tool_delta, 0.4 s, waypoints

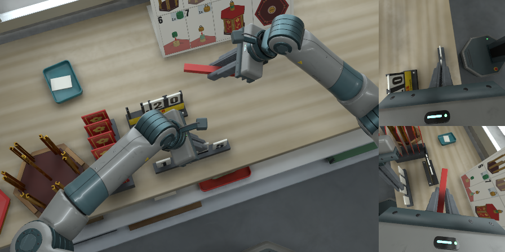R 59 1142 554, -57 82 6, 10 0 99, 18. L 25 1226 378, 39 91 14, 33 0 -94, 4. Camera 2132, 0 94 33, 100 0 0

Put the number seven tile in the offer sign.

R499500500501500499482 L500455412499501501496
